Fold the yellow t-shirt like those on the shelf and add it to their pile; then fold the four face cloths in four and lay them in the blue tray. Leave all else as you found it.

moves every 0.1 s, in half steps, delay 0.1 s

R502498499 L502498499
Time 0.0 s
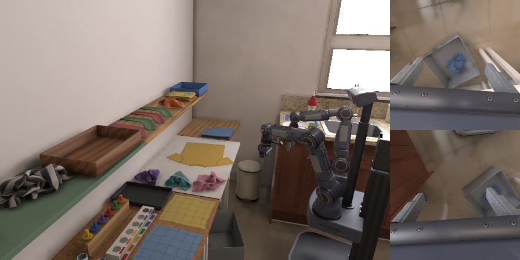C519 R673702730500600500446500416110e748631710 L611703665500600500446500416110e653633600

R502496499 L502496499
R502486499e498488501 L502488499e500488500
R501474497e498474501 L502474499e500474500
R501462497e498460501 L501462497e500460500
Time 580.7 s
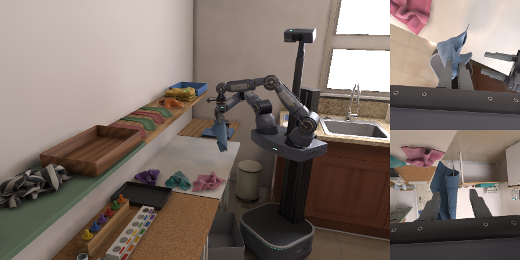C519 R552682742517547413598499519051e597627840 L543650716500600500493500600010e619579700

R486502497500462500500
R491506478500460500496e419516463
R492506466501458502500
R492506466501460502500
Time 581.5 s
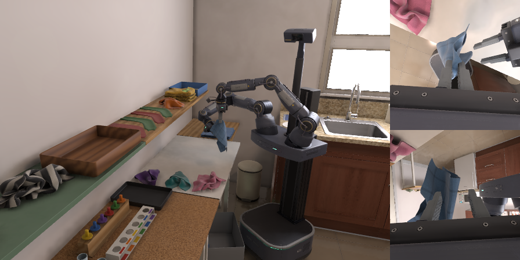C519 R547684734560547435573500568047e567635822 L543650716500600500493500600010e619579700

R504498500500500500497
R503498501501502502497
hold
R502498499500500500500
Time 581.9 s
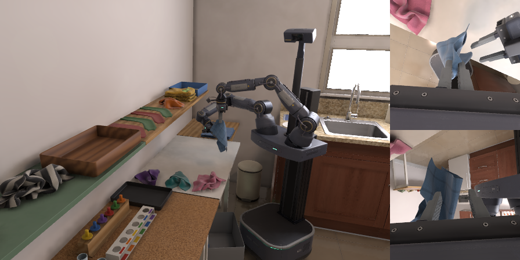C519 R547684734561547436572500569044e567635822 L543650716500600500493500600010e619579700

hold
hold
R511504491
R519510483
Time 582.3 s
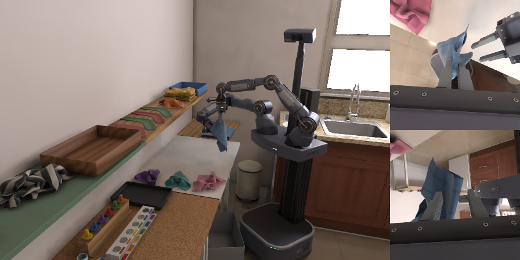C519 R548685733561547436572499569044e567635822 L543650716500600500493500600010e619579700

R524514481
R524514481
R524514481
R522512480
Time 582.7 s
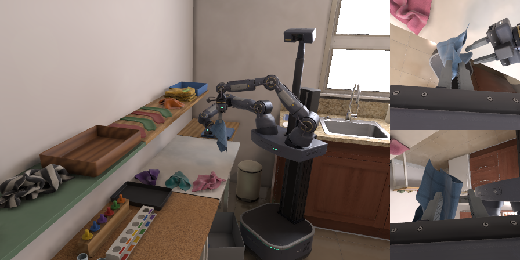C519 R552687730561547436572499569044e567637822 L543650716500600500493500600010e619579700

R516508487
hold
hold
R502498499500500500491
hold
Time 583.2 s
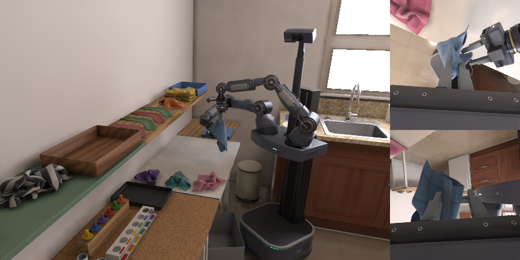C519 R554689728561547436572499569044e567638822 L543650716500600500493500600010e619579700

R502498499
hold
R503498501501500502490
hold
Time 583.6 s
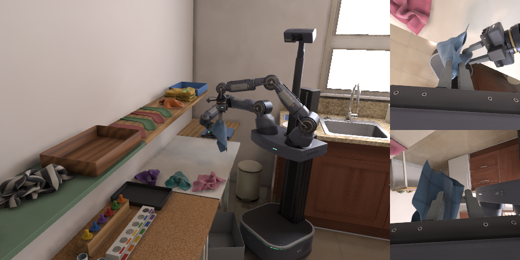C519 R553689728561547436572499569025e567638822 L543650716500600500493500600010e619579700

hold
hold
R504498498500500500490
hold
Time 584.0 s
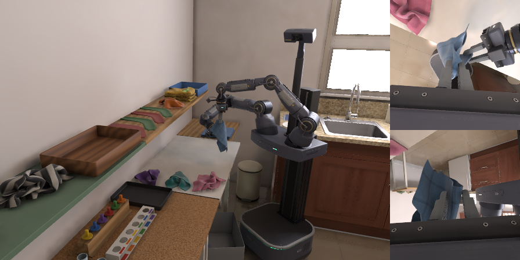C519 R554689728561547436572500569015e567638822 L543650716500600500493500600010e619579700

hold
R502498499
R502498499500500500493
R502498499500500500493
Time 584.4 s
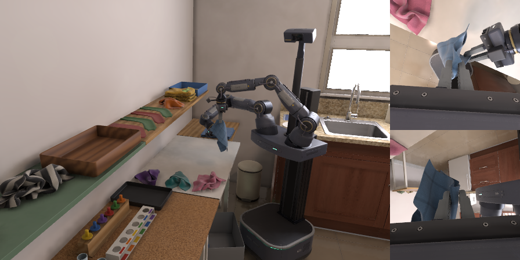C519 R553689728561547436572499569006e567638822 L543650716500600500493500600010e619579700

R502498499500500500495
hold
hold
hold
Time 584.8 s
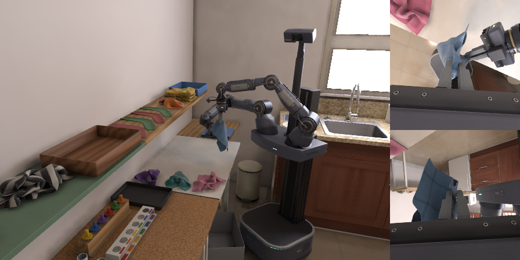C519 R553688728561547436572499569003e567638822 L543650716500600500493500600010e619579700

hold
hold
hold
hold
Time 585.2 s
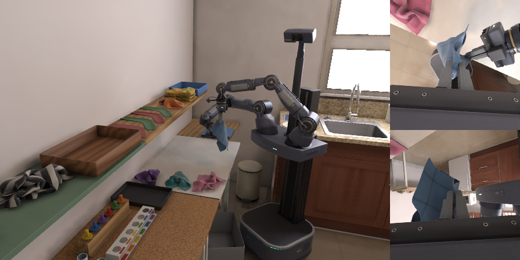C519 R553688728561547436572499569003e567638822 L543650716500600500493500600010e619579700

hold
hold
hold
hold
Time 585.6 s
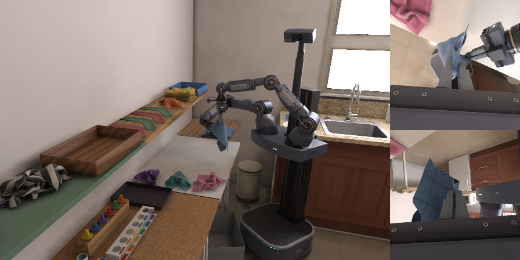C519 R553688728561547436572499569003e567638822 L543650716500600500493500600010e619579700

hold
R507500512509504505500 L512510503500486500500
R509500527517508508500e518454516 L521520508500470500500
R513500536521510513500 L529526512501462502500
R512500534521510513500 L529526512501462502500
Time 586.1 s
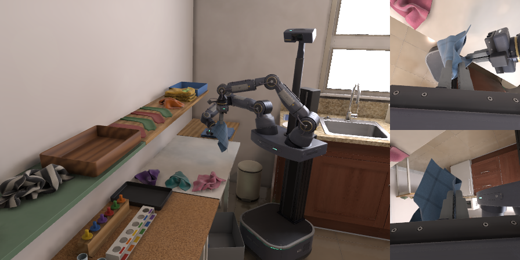C519 R554689733556555438575497566003e570630825 L546654718500600500477500597010e621577702

R510500533521510513500 L529528512500462500500e517498525
R508500534522510510500 L526526511500462500500e514502529
R510500535522510510500 L526526511500462500500
R512498534522510510500 L528526510500462500500
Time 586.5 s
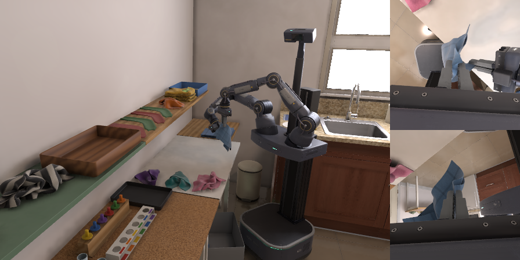C519 R556689740546569444580494559003e576619828 L551660720500600500451500587010e625577707

R510498535520510511500 L528526510500464500500
R509498535521510513500 L527526512500464500500
R510500535520510511500 L526526511500462500500
R510498535523510512500 L528528510500462500500
